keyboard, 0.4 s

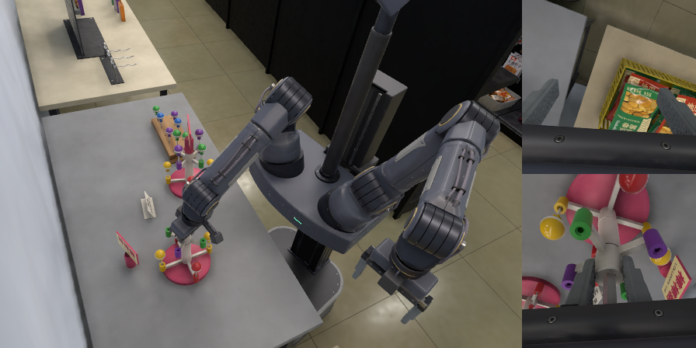R -93 911 606, -19 97 16, -62 1 -78, 29. L 334 674 342, 0 100 0, 68 0 -73, 110. Base. Camera 1068, 10 72 69, 99 -13 0

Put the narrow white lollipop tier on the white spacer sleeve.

R> z15
